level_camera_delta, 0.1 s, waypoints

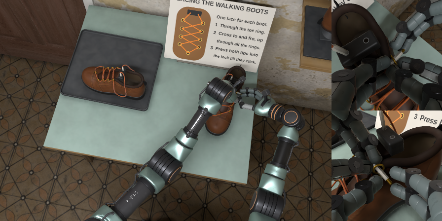R 314 1266 561, -65 45 61, 73 14 67, 8, tips 0 -13 145, 12 12 147, -12 12 146. L 276 1249 565, 38 85 36, 52 13 -85, 0, tips 0 7 146, 12 -3 148, -12 -3 147. Base. Camera 2144, 1 93 36, 100 -1 0

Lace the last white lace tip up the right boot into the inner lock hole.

R500501499500500500492t500505500i500495500m500496500 L500500500500500500500t500491496i500510496m500506497 B500500500
